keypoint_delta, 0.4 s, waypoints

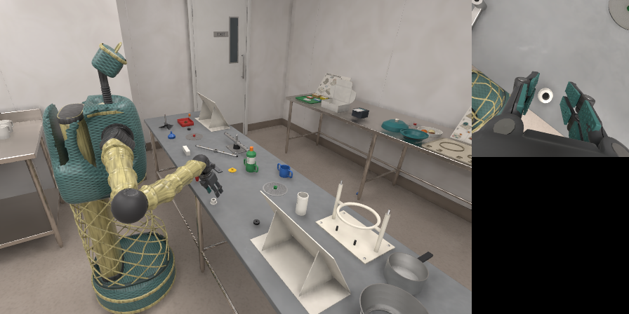R -109 852 1255, 25 91 32, 78 0 -63, 51. Base. Camera 930, 0 46 89, 100 -1 0

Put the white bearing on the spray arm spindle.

R498515503507501495496500497 B500500499
